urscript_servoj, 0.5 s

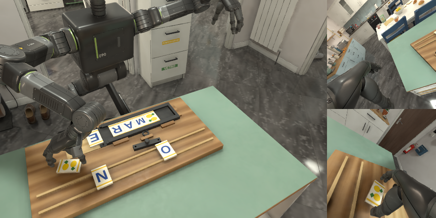R joints 121 40 -128 79 -82 107 -26, 503 -389 895, -3 1 -100, -58 -82 1, 84, tips 15 -3 124, 24 96 125, 6 96 125, -9 40 66, -21 39 60. L joints 130 71 -79 101 90 -98 30, 448 377 1151, 0 0 -100, -100 0 0, 96, tips 15 12 123, 21 -106 124, 4 -106 125, -13 -107 122, -28 -104 102. Torso joints 207. Base. Camera 1032 -425 1532, -57 47 -67, 62 78 2
servoj([2.1061, 0.7059, -2.2268, 1.3757, -1.4392, 1.8733, -0.4573]) # right
rq_move(31) # right
set_thumb([0.015, -0.003, 0.124]) # right
set_index([0.024, 0.096, 0.125]) # right
set_middle([0.006, 0.096, 0.125]) # right
set_ring([-0.009, 0.040, 0.066]) # right
set_little([-0.021, 0.039, 0.060]) # right
servoj([2.2754, 1.2315, -1.3711, 1.7611, 1.5737, -1.7055, 0.5288]) # left
rq_move(0) # left
set_thumb([0.015, 0.012, 0.123]) # left
set_index([0.021, -0.106, 0.124]) # left
set_middle([0.004, -0.106, 0.125]) # left
set_ring([-0.013, -0.107, 0.122]) # left
set_little([-0.028, -0.104, 0.102]) # left
set_torso([0.207])
set_base([0.000, 0.000, 0.0000])

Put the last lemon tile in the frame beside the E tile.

servoj([2.0697, 0.7030, -2.2291, 1.3678, -1.4465, 1.8463, -0.4414]) # right
set_index([0.024, 0.097, 0.125]) # right
set_middle([0.006, 0.097, 0.125]) # right
set_ring([-0.010, 0.040, 0.065]) # right
set_little([-0.021, 0.039, 0.059]) # right
set_base([0.000, 0.000, 0.0003])
